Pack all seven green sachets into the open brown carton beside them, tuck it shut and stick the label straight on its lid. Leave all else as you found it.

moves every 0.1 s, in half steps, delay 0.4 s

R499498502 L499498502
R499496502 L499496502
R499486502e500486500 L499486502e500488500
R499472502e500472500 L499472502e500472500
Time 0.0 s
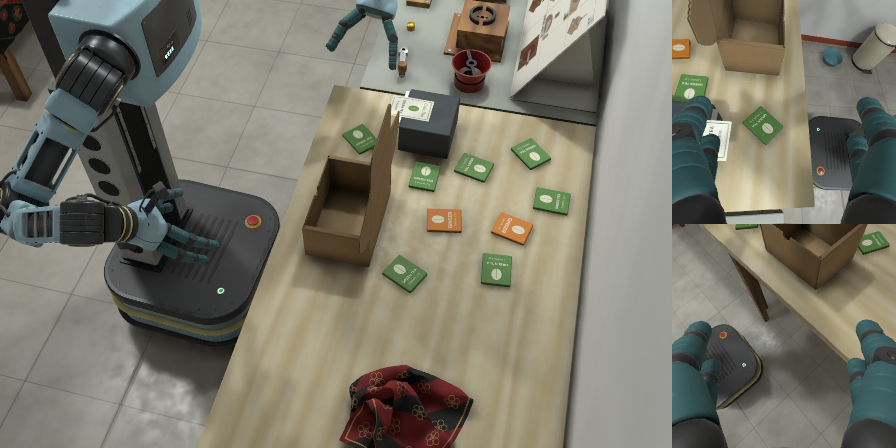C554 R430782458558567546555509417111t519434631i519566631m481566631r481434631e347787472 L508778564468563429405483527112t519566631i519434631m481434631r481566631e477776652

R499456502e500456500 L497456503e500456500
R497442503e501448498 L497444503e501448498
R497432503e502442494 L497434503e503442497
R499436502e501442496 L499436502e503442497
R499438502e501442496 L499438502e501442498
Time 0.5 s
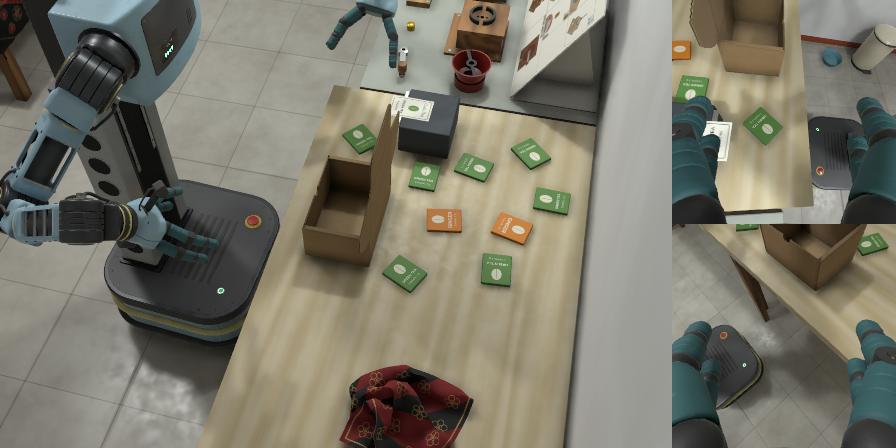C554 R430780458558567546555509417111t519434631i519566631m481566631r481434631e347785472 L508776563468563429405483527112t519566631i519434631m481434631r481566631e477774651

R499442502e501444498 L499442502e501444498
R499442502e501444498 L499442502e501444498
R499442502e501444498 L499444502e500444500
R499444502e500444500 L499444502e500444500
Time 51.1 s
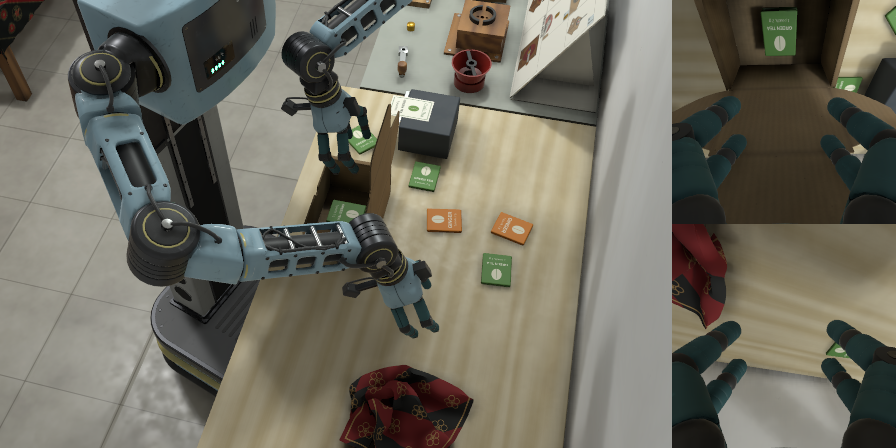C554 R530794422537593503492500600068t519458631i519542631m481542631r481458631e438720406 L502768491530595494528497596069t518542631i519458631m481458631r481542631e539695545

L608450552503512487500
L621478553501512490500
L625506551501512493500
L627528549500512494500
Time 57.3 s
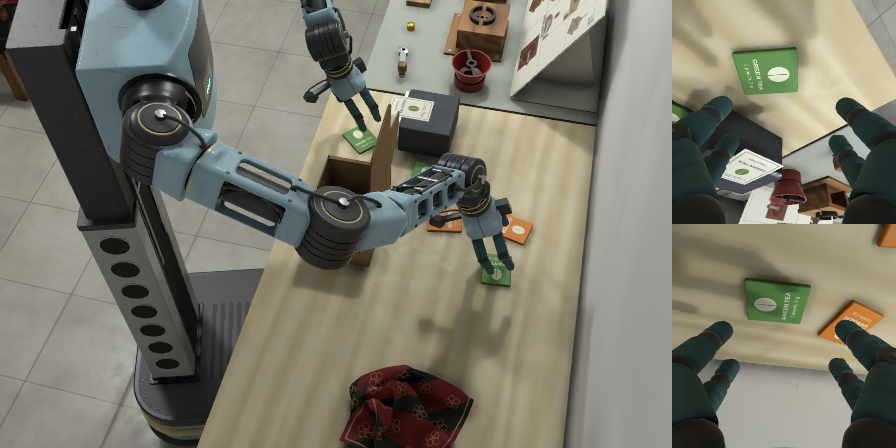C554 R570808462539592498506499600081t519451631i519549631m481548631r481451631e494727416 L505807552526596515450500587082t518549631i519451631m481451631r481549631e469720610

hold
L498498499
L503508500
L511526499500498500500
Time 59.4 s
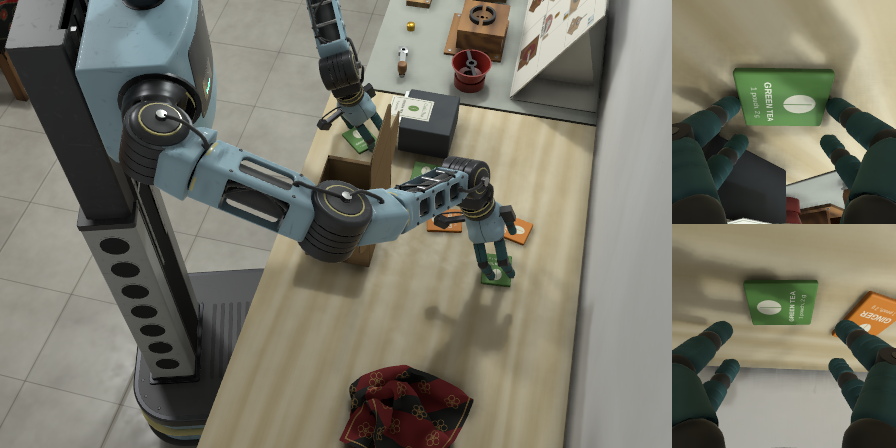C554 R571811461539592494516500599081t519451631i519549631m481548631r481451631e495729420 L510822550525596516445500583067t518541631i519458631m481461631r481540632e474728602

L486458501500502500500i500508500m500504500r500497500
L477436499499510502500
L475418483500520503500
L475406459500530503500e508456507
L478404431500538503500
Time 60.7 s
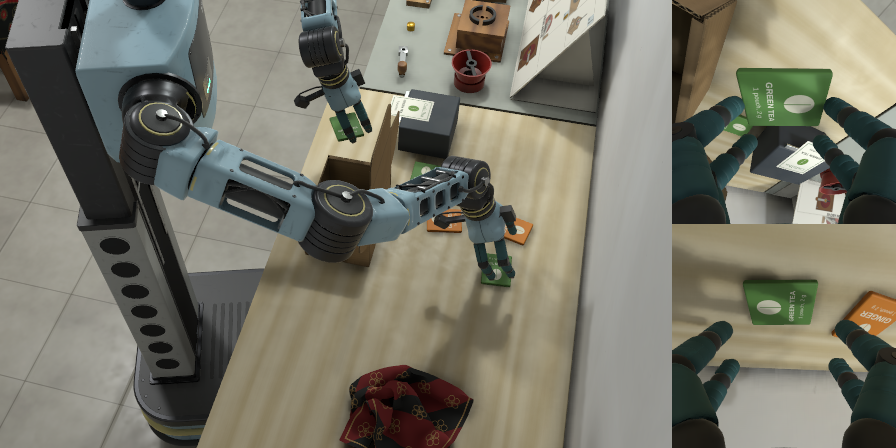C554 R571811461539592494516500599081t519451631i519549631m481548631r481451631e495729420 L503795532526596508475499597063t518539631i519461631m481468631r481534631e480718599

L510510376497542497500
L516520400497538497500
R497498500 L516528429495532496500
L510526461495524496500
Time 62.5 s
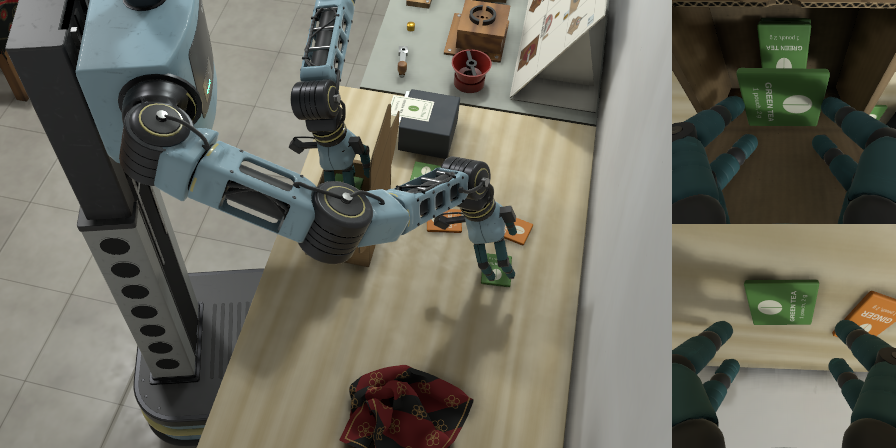C554 R571811461539592494516500599081t519451631i519549631m481548631r481451631e495729420 L503795490528596492526500597061t518537631i519461631m481468631r481534631e493721567

R517534493500502497500 L496550502502500501500t500496500i501507500m500503500r500497500
R521544492 L496576502r500496500
R519544493 L497584500r500498500
R514540496 L496576502t500497499i501505499m500499500r500501500
R510534498 L496558502i501504499e494526489
R506524500 L496534502t500498500i501503500m500498500r500502500
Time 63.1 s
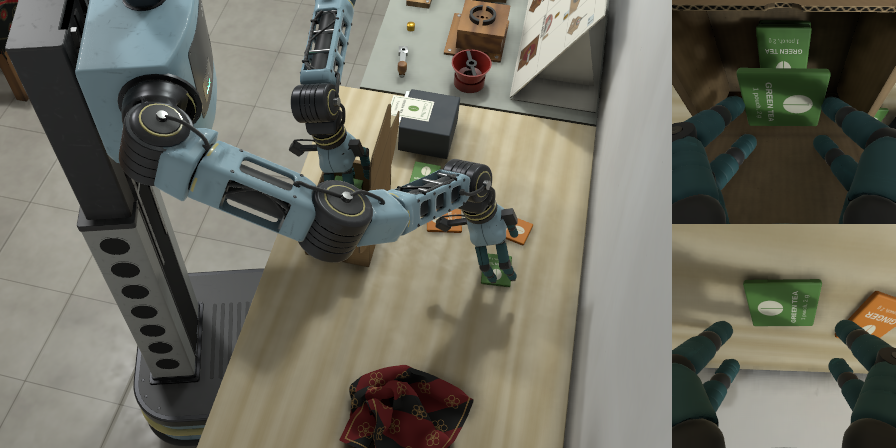C554 R572813460539592494516500599081t519451631i519549631m481548631r481451631e495731422 L503798490528596492526500597061t518538631i519461631m481468631r481534631e493722567

Li501503500m500498500r500502500
Li501503500
Lt500499500i501503500r500502500
Lm500499500
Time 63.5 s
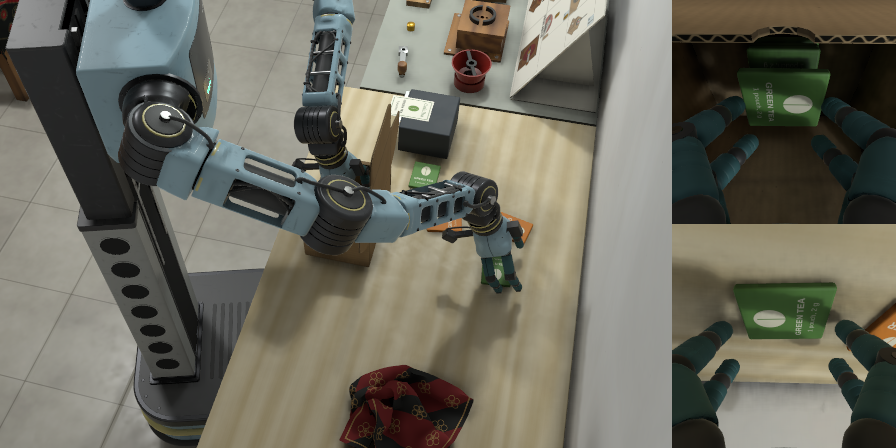C554 R576821459540592493517500599081t519451631i519549631m481548631r481451631e495735428 L503811490527596493526500597060t518537631i519461631m481469631r481533631e491729565

Li501503500
Lt500496500i501505500m500502500r500498500
L500500500i501507500m500503500r500496500
Li501507500
Ri500501500 L501500498i501506500r500498500
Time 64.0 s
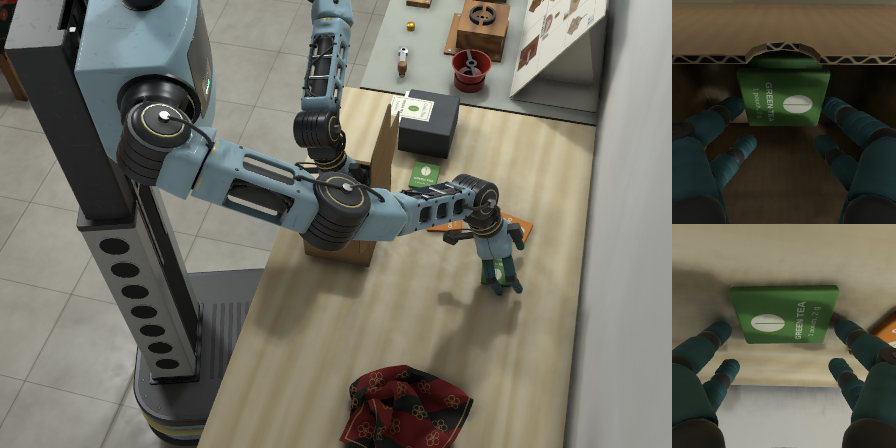C554 R576821459540591494517500599082t519450631i519548631m481548631r481451631e495736430 L502813490528596493526500597061t518538631i519461631m481467631r481535631e491730564

Rt500501501 Li501505500m500499500r500501500
Ri500502499 Lt500497500i501504500
Lt500498500i501503500m500498500r500502500
Li501503500m500498500r500502500
Rt500502500i500501500 Lr500502500
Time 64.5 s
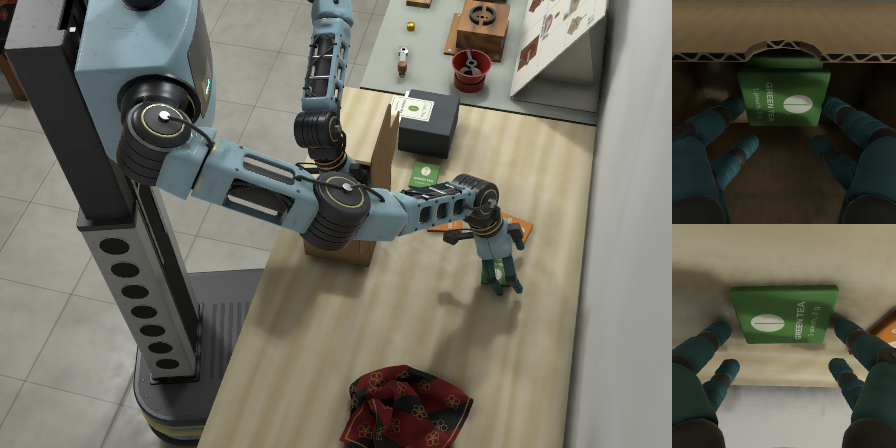C554 R576821459540592494517500599082t519450631i519548631m481548631r481451631e495736430 L503813490528596493526500597060t518538631i519461631m481469631r481532631e491730564

Rt500512500i500487501m500489500r500512500 Lt500499500i500501500r500501500
Lt500499500i500501500m500501500r500499500
Rt500512500m500489500 Lt500502500i500498500m500499500r500501500
Rt500503500i500494500m500497500r500503500 Lt500505500i500496500m500496500r500504500
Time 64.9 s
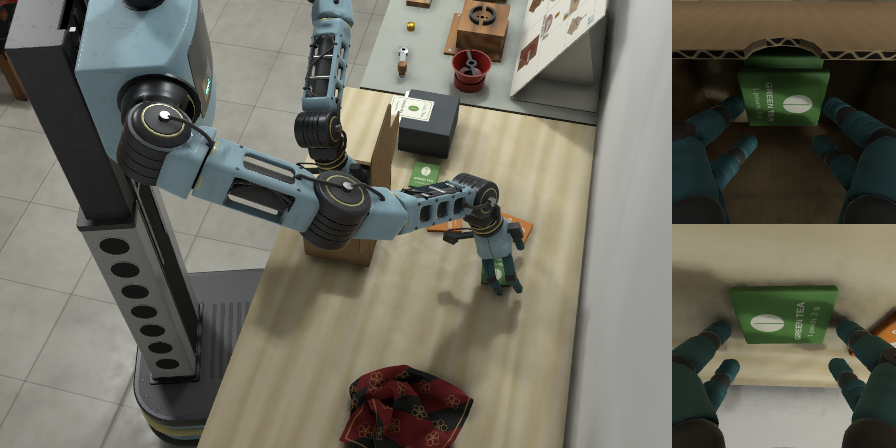C554 R576822459540592493517501599083t518450631i519550630m481548631r481451631e495736430 L503813490528596493526500597060t518538631i519461631m481468631r481534631e491730564

R497504500500500500500t500504500i500492500m500496500r500504500 Lt500511500i500489500m500485500r500513500
Ri500492500m500496500r500504500 Lt500511499i500489499m500484500r500514500
Ri500492500 Lt500507499i500494499
R497504497t501505500i500492500r500503500 Lt500502500i500498500
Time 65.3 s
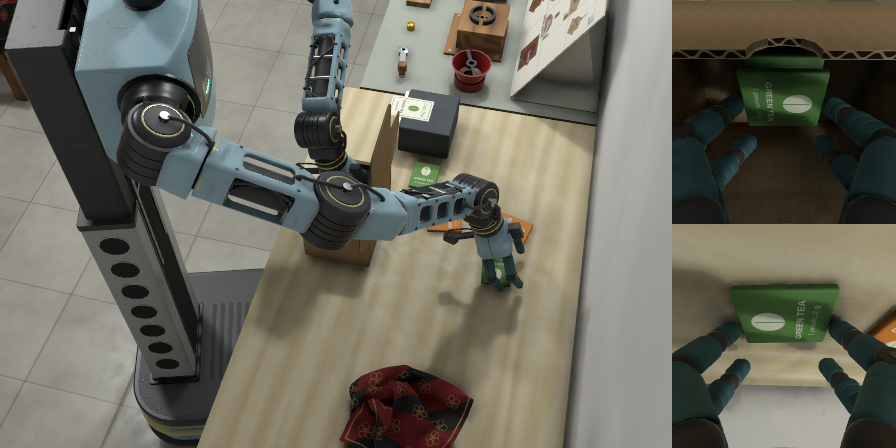C554 R576821459540591493517500599068t518459631i519543631m481538631r481462631e495736430 L503813490528596493526500597063t518539631i519460631m481467631r481534631e491730564

hold
Rt501506500i500492500m500498500r500502500
R494496500 L499488502
R492482501 L499466502
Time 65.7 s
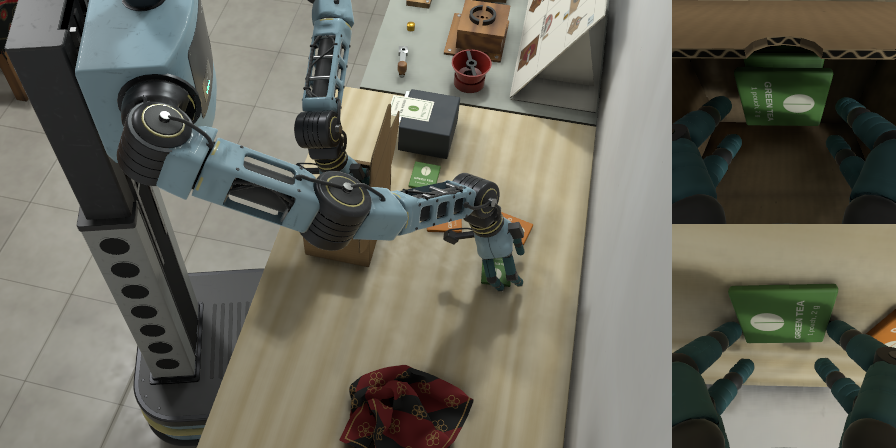C554 R576821459540592493517500599067t518459631i519542631m481535631r481465631e495736430 L503813490528596493526500597083t518549631i519450631m481453631r481547631e491730564

R485458502499502502500e507470471 L499442502
R478432504498504506500 L499422502
R465410507496506510500 L496416510496498505500
R453392512495508514500 L496422526492492512500
R444380515496510517500 L498426551488488516500
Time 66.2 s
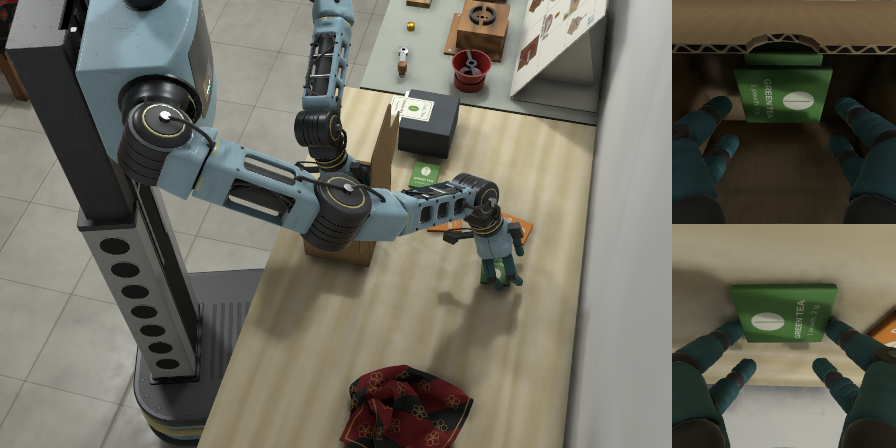C554 R576821459539592493517500599064t519460631i519541631m481533631r481467631e495736429 L503811490528596493526500597082t518549631i519450631m481451631r481549631e491729564

R439376516494510519500 L501424578486486519500
R433374516496508517500e504438469 L505418597487486521500e466450621
R429376515494508516500t499504500i501493500m500499500r500501500 L512416608489486519500
R424378514495506514500 L519416612493484518500
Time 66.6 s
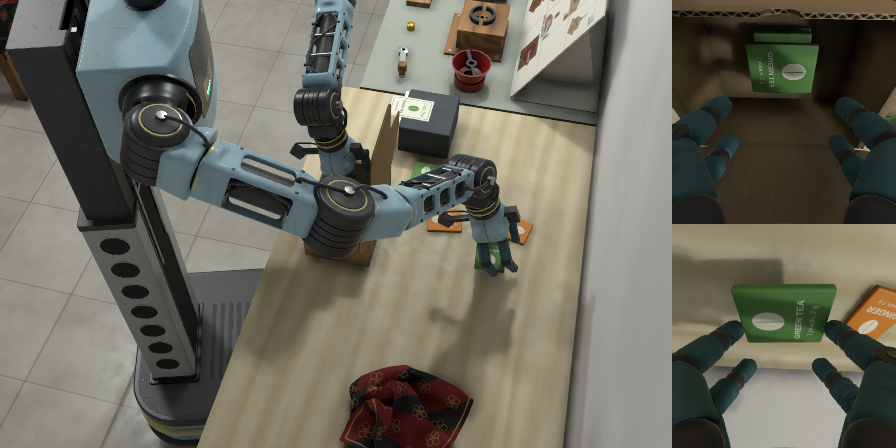C554 R571808460536593491520502598063t519461631i519540631m481533631r481467631e496728421 L503799491526596491525502597082t518549631i519450631m481451631r481549631e493723569

R421382511494506513500 L527416612494484516500
R416384509495506512500i501494500 L537418609494482516500
R411388507495506512500t500503500i501495500m500501500r500499500 L546422609495480514500
R407390506495506512500t500502500i501497500m500502500r500498500 L555426607497478516500
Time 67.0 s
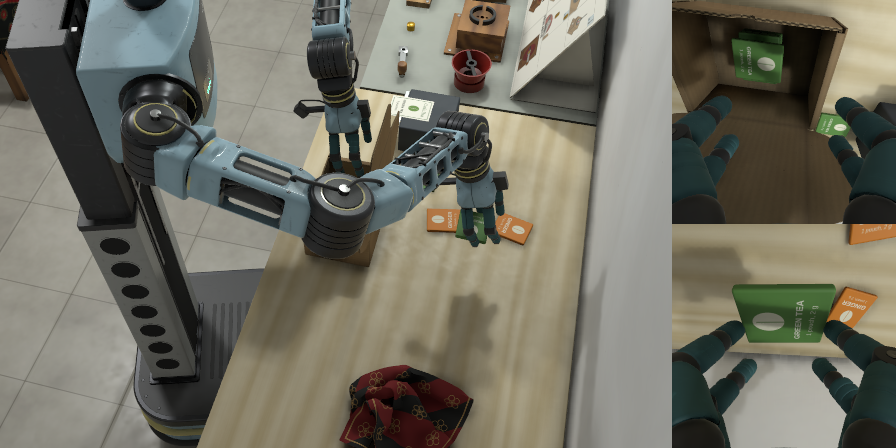C554 R563791463528595488524506597062t519461631i519540631m481533631r481467631e496718414 L503787503517598486517511598082t518549631i519450631m481451631r481549631e488715588

R404394507495506512500i501497500e492454482 L565430605500474516500e470486532
R397400506495506512500t500501500i501498500m500503500r500498500e490454484 L577436597500470516500e477476517
R393406505496506510500t500503500i501496500m500500499r500500499 L590448586502464515500e501476498
R385416504496506510500i501494499m500498499r500502499 L596466570505460515500e520480480
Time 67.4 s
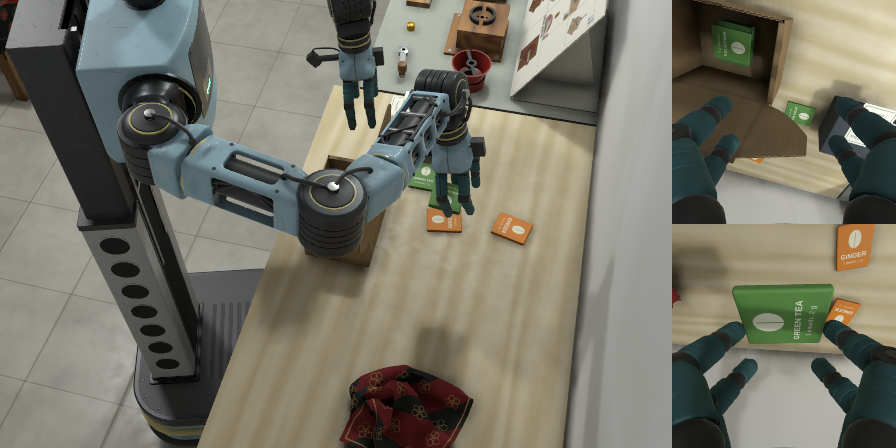C554 R548769465521596484527510596061t518462631i519539631m481533631r481468631e495710409 L509772523509598483505517598082t518549631i519450631m481451631r481549631e477709604

R380424504498506509500t500505499i501493499m500497499r500503499e485444487 L595486549508456512500e537488461
R374444507i501493500m500497500r500503500e482438490 L588512524512454511500e549498450
R368464512499504504500i501493499e486442495 L579532500513452506500e552504437
R371496517t500503500i501495499m500500501r500500501e495466506 L567554481516452503500
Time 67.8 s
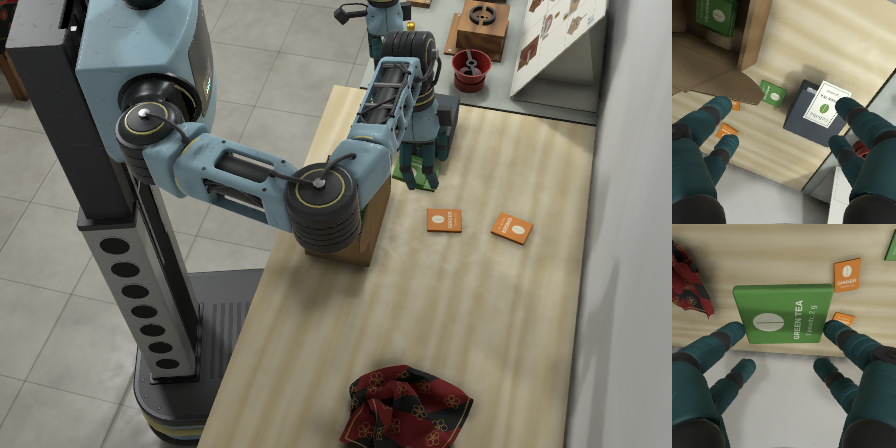C554 R532753466516597482529513595061t518461631i519539631m481535631r481466631e493702406 L521761540503599483488517598082t518549631i519450631m481451631r481549631e472705609

R384534526500502500500i501495499m500502500r500498500 L556570466517452502500
R410570536501500496500t500502500i501496500 L547582456517454499500
R439598545502498491500t500502500i501497500m500502500r500497500 L536592447517454499500
R467616550505496488500i501497500m500502500 L526598440517454496500
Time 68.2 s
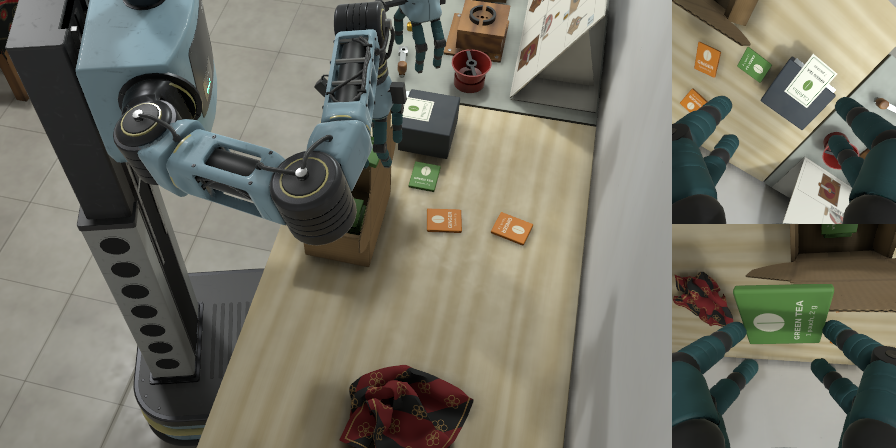C554 R512742468513597481531514594060t518462631i519539631m481532631r481469630e490693403 L536762545499599488463510592082t518549631i519450631m481451631r481549631e479704602

R488624556506496487500t500501500i501497500 L517604438517454493500
R505626555508494485500i501497500m500502500 L507604437518454492500e525544416
R518626555508494485500m500501500 L500604439516454490500e521544415
R523624552509492484500t501503500i501495500m500499500r500501500 L493602444516454490500e515546412
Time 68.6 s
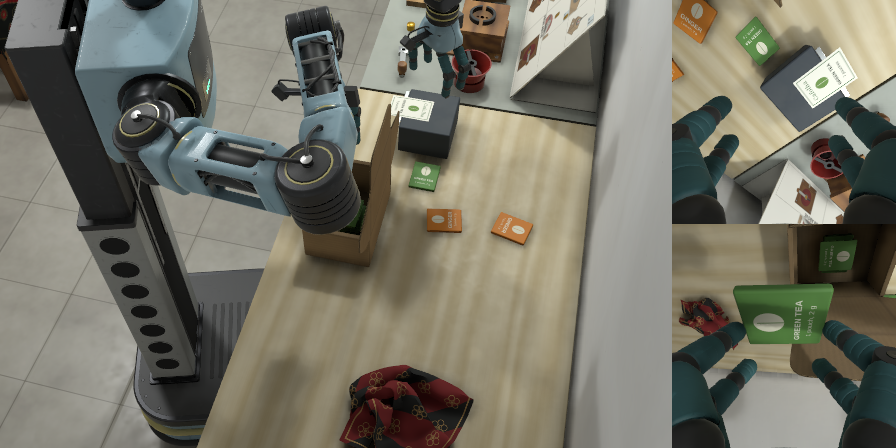C554 R496751473516597481532513594060t518462631i519539631m481533631r481467631e493694408 L545774539499600497440501580082t518549631i519450631m481451631r481549631e487708590

R527620548510492482500t501504500i501494500m500497500r500503500 L490598451516454488500
R524608539510492482500t500505500i501493500m500496500 L487588460515456486500
R516592527509492484500r500503500 L487576470515460486500
R510566516506494487500t500503500i501495500m500499500r500501500 L487560481512464486500
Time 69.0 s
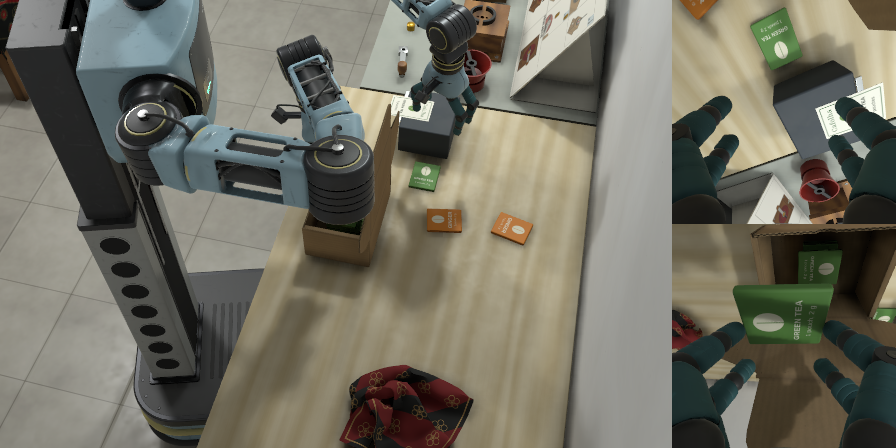C554 R497772482524596483531509595061t518462631i519539631m481535631r481466631e498703418 L547791530501600507421496561082t518549631i519450631m481451631r481549631e492715576

Ri501495500m500501500r500499500 L488542489509472489500
R499516504t500502500i501496500m500502500r500498500 L490526496507480492500
Ri501496500m500503500 L494512500504490495500
Ri501497500r500498500 L496506502
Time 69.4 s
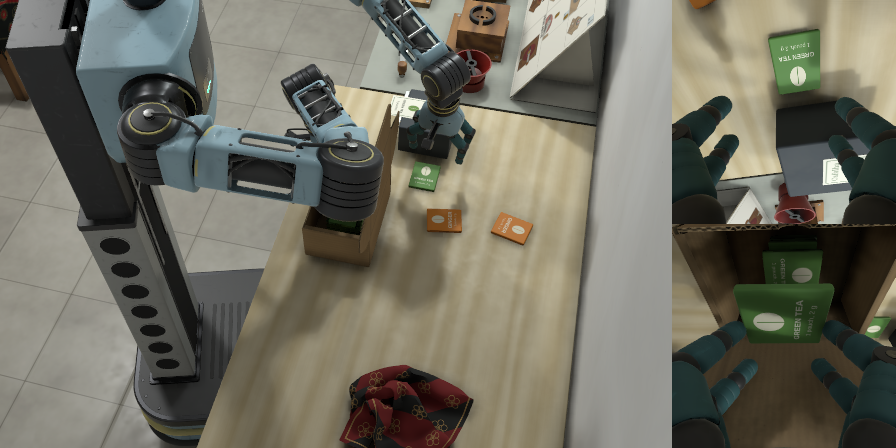C554 R502790489533594488528503596060t518462631i519538631m481532631r481468631e500713426 L546806523503599517408496539082t518549631i519450631m481451631r481549631e493723563

Rt500501500i501497500
Rr500498500
Rm500501500
Rt500503500i501496500m500499500r500501500
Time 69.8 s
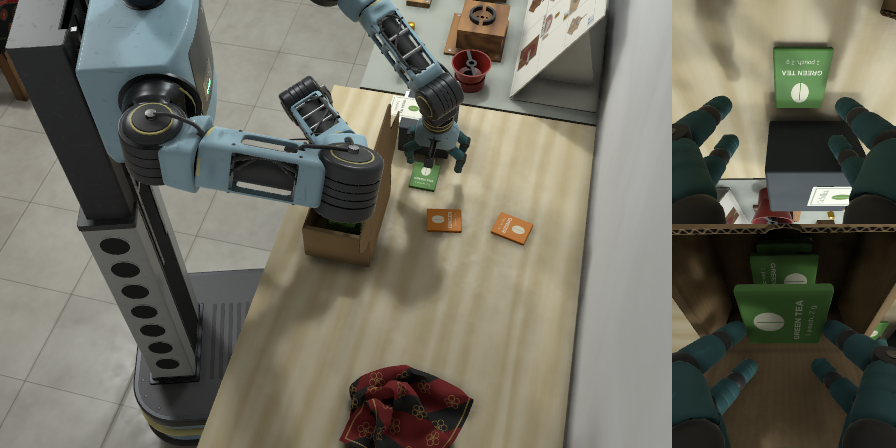C554 R502795490536593490526500597060t518462631i519539631m481533631r481468631e500716427 L545811522505597522404499526082t518549631i519450631m481451631r481549631e493726559

Rt500504500i501494500m500497500r500503500
Rt500505500i501493500r500504500 L497498500
Rt500504500i501493500 L496498499
Rt500503500i501494500m500499500r500501500
Ri501495500m500501500r500499500
Rt500502500i501496500m500502500r500498500
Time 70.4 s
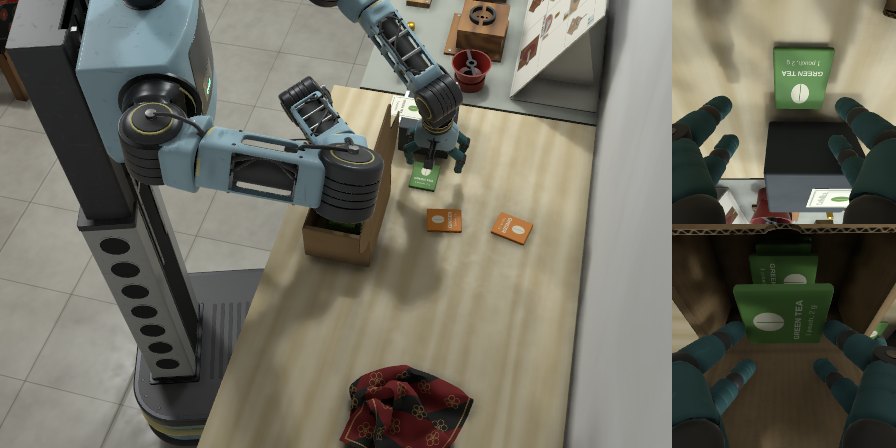C554 R502795490536593490526500597060t518462631i519539631m481534631r481467631e500716427 L545812522506597522403500526082t518549631i519450631m481451631r481549631e492726559

Ri501497500r500497500
Ri501497500m500502500
R498502499t500501500m500502500 L496502502t500496499i500504499m500506500r500494500
R500522500 L488516505
R499544502 L479532508t500496500i500504500
R499564502t500504500i501494500m500498500r500502500 L477542512t500499500i500501500m500501500r500499500
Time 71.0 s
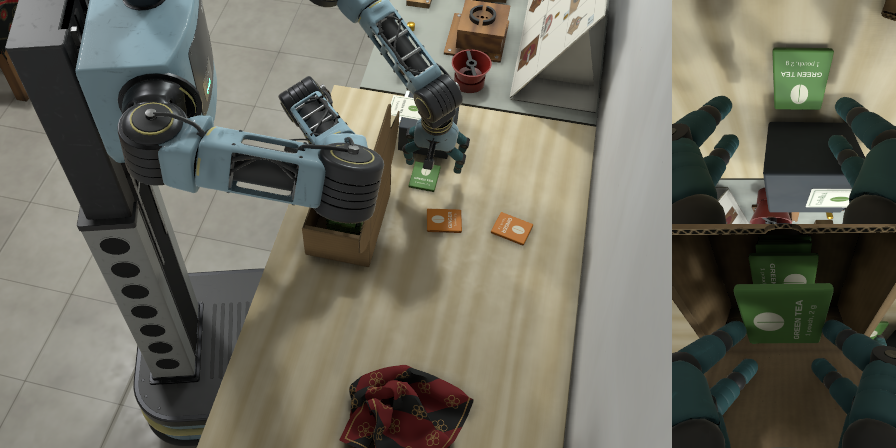C554 R502795490536593490526500597060t518462631i519539631m481533631r481467631e500716427 L545812522506597522403500526082t518549631i519450631m481451631r481549631e493726559

R499570502t500505500m500496500r500503500 L480542514498500499500t500495500i500507500m500506500r500494500
R499564502i501493500 L484540512t500497500i500504500m500502500r500499500
R497548500i501493499m500498500 L488536511t500496500i500506500m500506500r500494500
R497528500t500503499i501494499m500501500r500500499 L492526506t500500501i500501500m500499500r500501500
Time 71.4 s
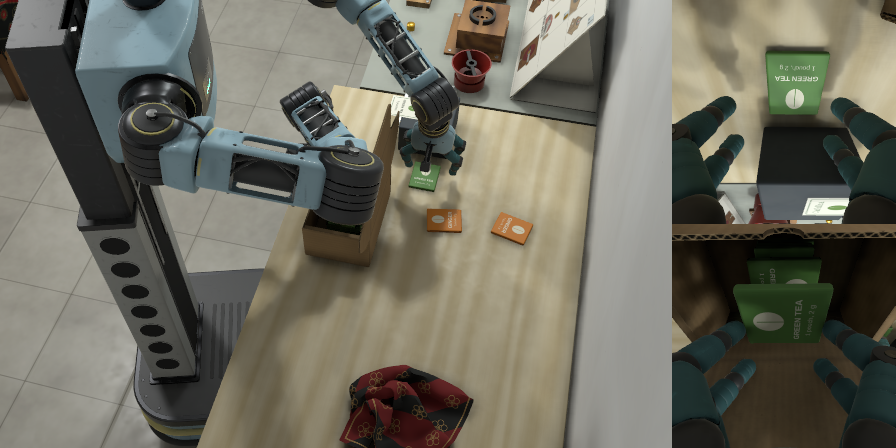C554 R503799490536593490526500597061t518462631i519539631m481535631r481466631e500717428 L543815522506597522404500526074t518545631i519454631m481456631r481544631e492727560

Ri501495499r500499500 L495512503t500501500
R497504500t500502500i501496500m500502500r500498500 Li500499500
Ri501497500m500502500
Rt500501500i501497500m500502500r500498500 Li500499500
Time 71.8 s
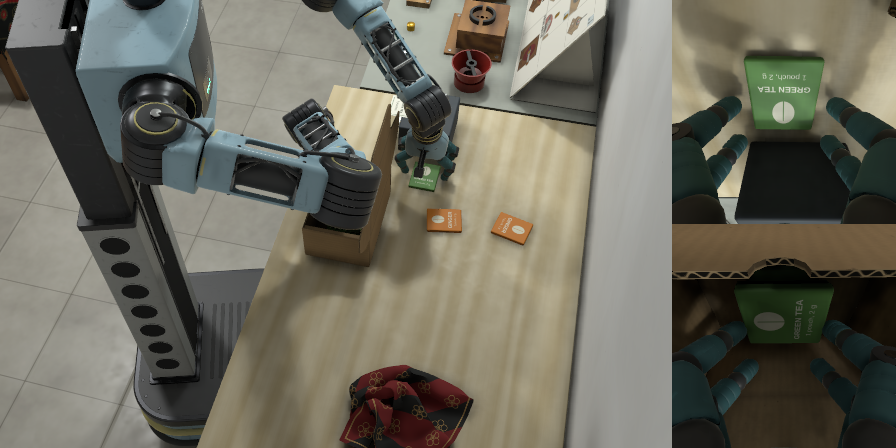C554 R503809490536593490526500597059t518463631i519538631m481531631r481469631e499724430 L541822524506598521403500526066t518541631i519459631m481460631r481540631e491731561

Ri501497500m500502500r500498500
Rt500501500i500499500m500501500r500499500 Lt500489500i500511500m500512500r500488500
Rt500501500i500499500m500499500r500501500 Lt500496500i500505500m500505500r500495500
Rt500498500i500502500m500501500r500499500 Lt500495500i500506500m500506500r500494500
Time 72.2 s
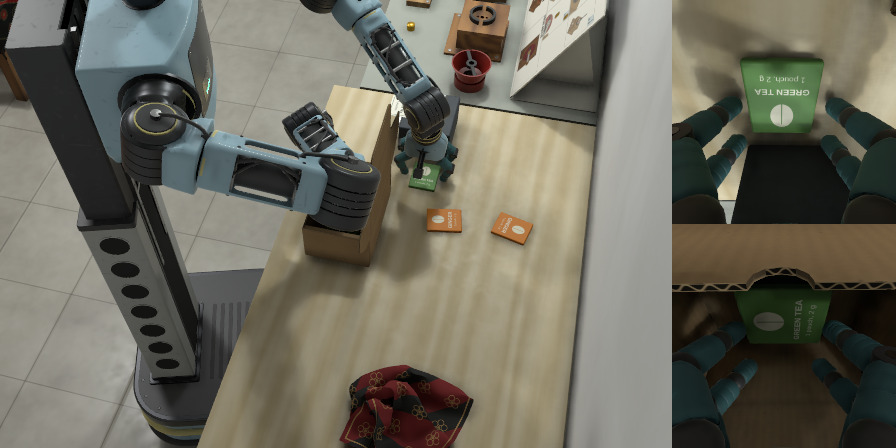C554 R502810490536593490526500597060t518462631i519538631m481533631r481468631e499725430 L541822524506598521404500526066t518541631i519459631m481458631r481542631e491731561

Rt500496500i500504500m500504500r500496500 Lt500496500i500507500m500504500r500495500
Rt500489500i500511500m500513500r500486500 Lt500495500m500504500
Rt500489500i500512500m500514500r500485500 Lm500504500
Rt500493500i500507500 Lt500495500i500506500m500504500r500497500
Rt500498500
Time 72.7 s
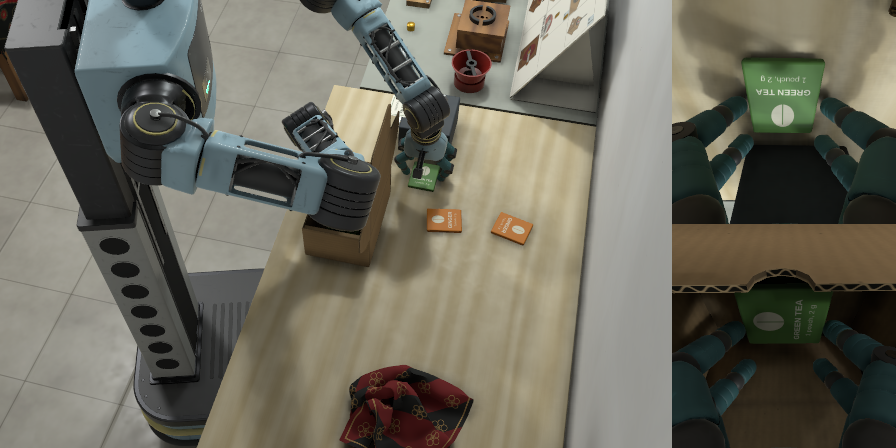C554 R502810490536593490526500597062t518461631i519539631m481534631r481467631e499725430 L540822524506598521404500526057t518537631i519463631m481464631r481536631e491731561

Rm500503500r500497500 Lt500495499i500507499m500503499r500497499
hold
R500488500 L498494499
R500466500 L501478496t500495500i500507500m500501500e505484497
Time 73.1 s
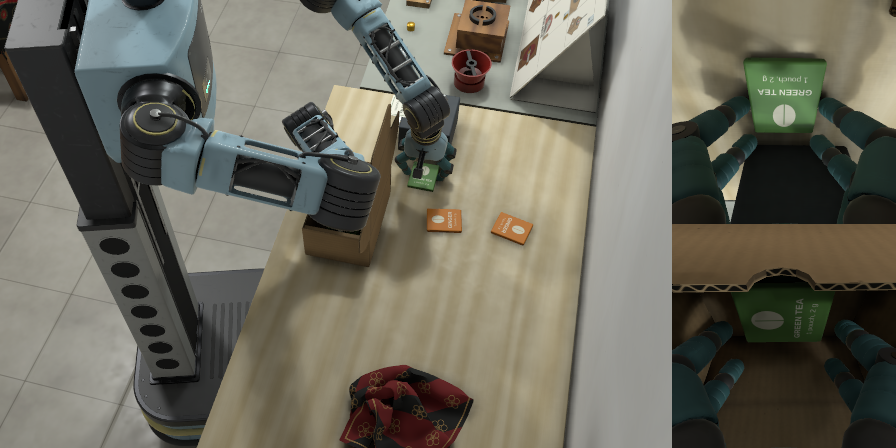C554 R502810490536593490526500597083t518450631i519550631m481546631r481454631e499725430 L541822524506598521404500526053t518535631i519465631m481468631r481531631e491731561

R499442502502498501500 L507452492500500503500e510472498
R497426500502494504500 L516424490500500506500e513462498
R490416502502484510500 L523402498496504510500e514454505
R485408508507474517500 L530384518495508514500
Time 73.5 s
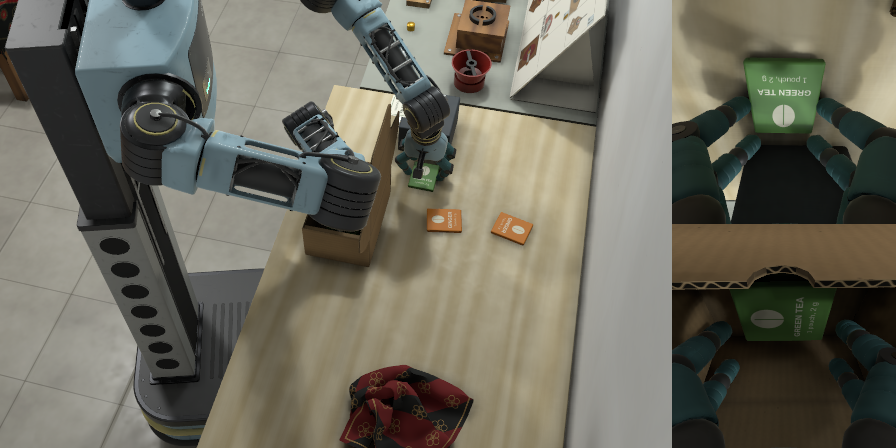C554 R503810490536593490526500597083t518450631i519549631m481549631r481451631e499724430 L541822524506598521404500526051t518533630i519466631m481471630r481529630e491731561

R477398512508466521500 L527374536494514516500
R470386513512462523500 L518368550493520518500
R467376511512458523500 L501368554491528516500
R468370504514456520500 L481370555490536515500e490434579
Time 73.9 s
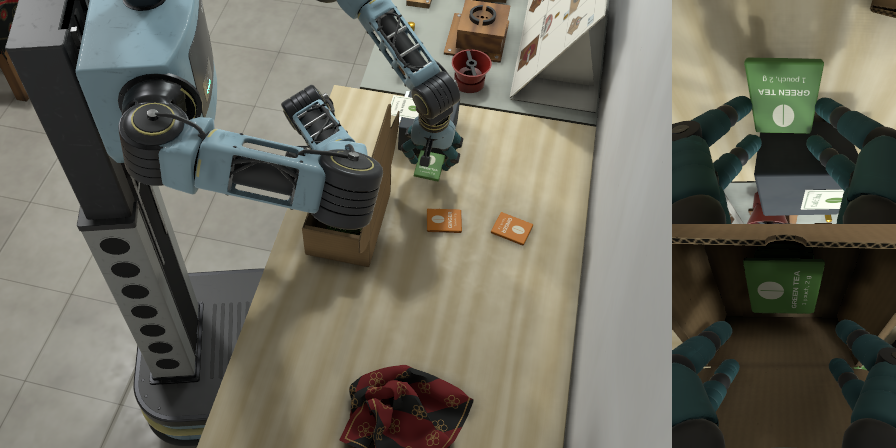C554 R502798490534594493521499598082t518451631i519549631m481549631r481451631e500718426 L544810523503598520404497527049t518532631i519467631m481472630r481529630e493726562

R473368492514456517500 L459380550488542514500
R479370482515456513500 L439396540488544511500
R487378470516454509500e449456413 L425414525486546509500
R496388459519454506500 L416432511488548508500
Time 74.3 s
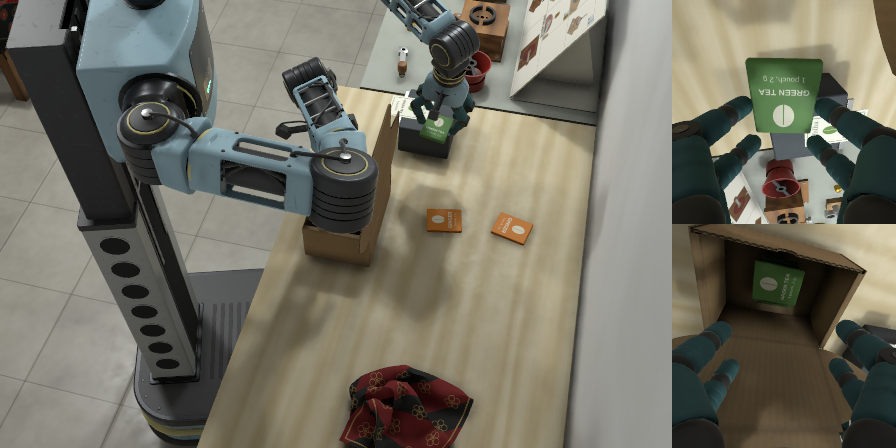C554 R497779493522597506500494600082t518451631i519549631m481549631r481451631e498708418 L546789531496599516409490539048t518532631i519467631m481472630r481529630e493716571

R502400449519454503500 L410450496488548505500
R509414441520454499500 L408466484490548502500
R514430435518454495500 L409480471490548499500
R518446431519454490500 L409492461490550499500e483496525
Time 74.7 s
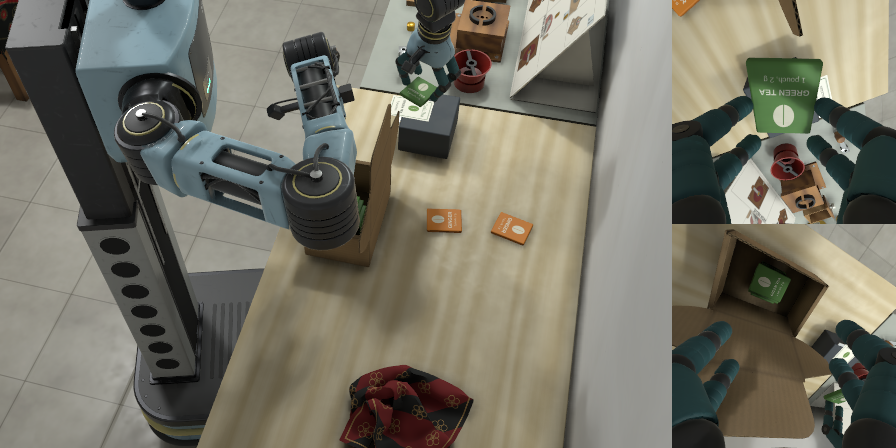C554 R494758490512598519475485596082t518451631i519549631m481549631r481451631e492700405 L537772537495599510422490562048t518532631i519468631m481472630r481529630e489706586

R521464428519456487500 L412504452491550498500e491496513
R522482426519458485500 L415516445493550496500
R522498426517458480500 L420526436492550493500
R521514428517460478500 L428536427492548493500
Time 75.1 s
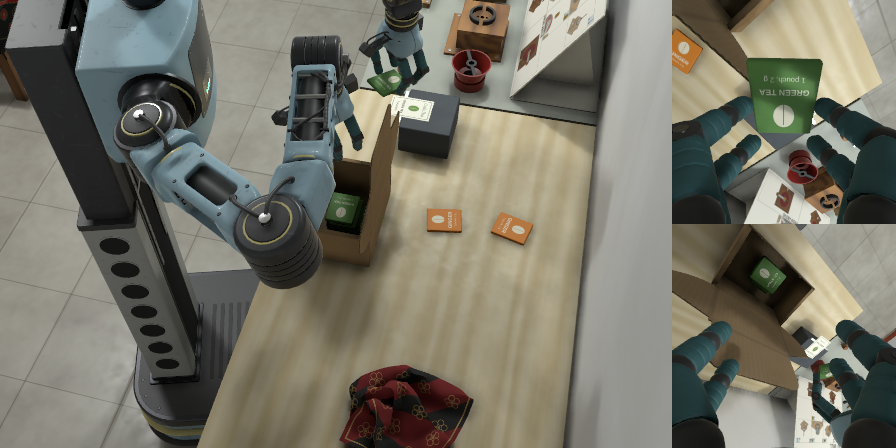C554 R496744480506595532451475584082t518451631i519549631m481549631r481451631e480698390 L523766534497600505442495581048t518532631i519468631m481472630r481529630e484704595

R518530428515462473500 L438544422494548492500
R515546431515462471500 L447552414494548489500
R512560434515464468500 L458560411495548488500
R510574437513466466500 L469568404496548486500
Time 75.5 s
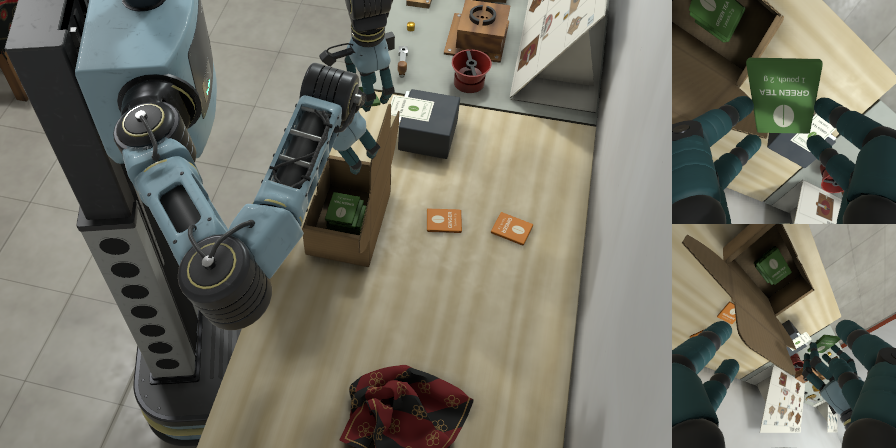C554 R499741468505590544430472566082t518451631i519549631m481549631r481451631e464703378 L509769524502600501467500594048t518532631i519468631m481472630r481529630e483704596

R507586440512468465500 L482576402499546483500
R505596443509470465500 L496582401499546480500e529536403
R504594450508474467500 L505578412500540479500
R500580460505480473500 L511566433501532480500
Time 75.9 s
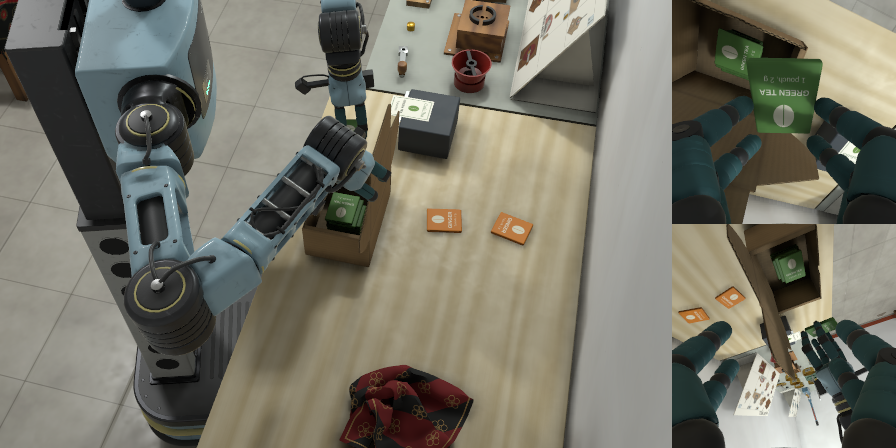C554 R502749457509584554414479546082t518451631i519549631m481549631r481451631e447706372 L502778510507600497494503600048t518532631i519468631m481472630r481529630e488708588

R498558472501486480500 L511546457502520483500
R496532486 L507524480499512489500
R497514497500498494500
hold
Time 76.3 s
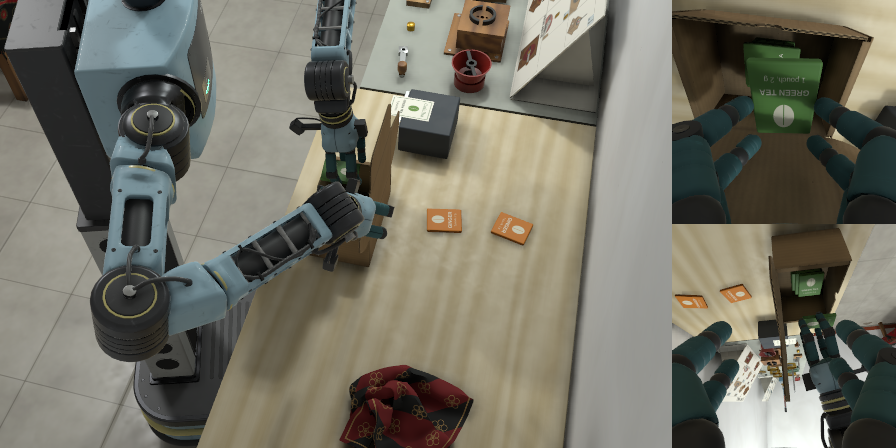C554 R504764448514578561405494530082t518451631i519549631m481549631r481451631e435707371 L501791494516599495519502598048t518532631i519468631m481472630r481529630e493714572

hold
R497498500
hold
hold
